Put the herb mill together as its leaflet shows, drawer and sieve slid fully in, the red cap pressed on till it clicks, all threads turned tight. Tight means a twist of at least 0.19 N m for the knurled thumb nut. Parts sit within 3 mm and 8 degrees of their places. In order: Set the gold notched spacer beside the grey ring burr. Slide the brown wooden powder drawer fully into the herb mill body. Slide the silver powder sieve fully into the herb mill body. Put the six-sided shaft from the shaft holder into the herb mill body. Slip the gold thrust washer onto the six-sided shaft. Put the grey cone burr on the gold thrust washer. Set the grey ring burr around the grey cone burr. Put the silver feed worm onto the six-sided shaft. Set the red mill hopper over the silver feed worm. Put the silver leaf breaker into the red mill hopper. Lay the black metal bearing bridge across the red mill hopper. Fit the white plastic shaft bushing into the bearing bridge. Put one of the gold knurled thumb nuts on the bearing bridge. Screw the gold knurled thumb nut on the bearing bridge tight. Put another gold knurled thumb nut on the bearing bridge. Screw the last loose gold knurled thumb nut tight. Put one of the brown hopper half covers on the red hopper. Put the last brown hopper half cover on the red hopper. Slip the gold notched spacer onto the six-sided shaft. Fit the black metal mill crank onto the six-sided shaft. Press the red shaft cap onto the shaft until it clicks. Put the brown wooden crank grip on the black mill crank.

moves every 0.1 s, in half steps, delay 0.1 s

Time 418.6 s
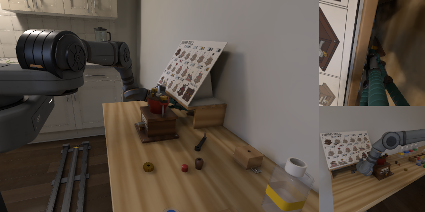C520 R540583469594531514498547412002e461515422

hold
R519508503
R532518508
R525522508
R511520506
R502510501
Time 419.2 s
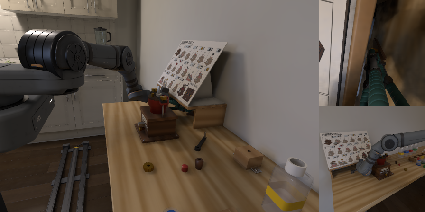C520 R544586470594531513497547412002e463519423

hold
hold
hold
R501504498499500502500
hold
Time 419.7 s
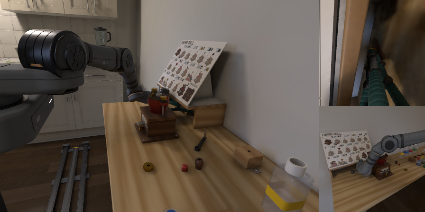C520 R544587470594530514498548412002e464520423

hold
R479504496499500502500
R456504493
R439506491
R437506492
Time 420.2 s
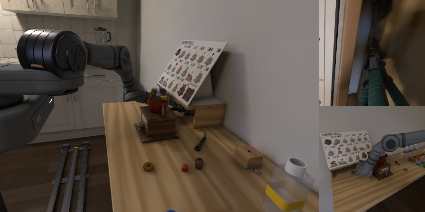C520 R539587469594531514498548412002e461518423

R435506491e460484513
R435506491
R434506493
R434506493
R435506491e456496498
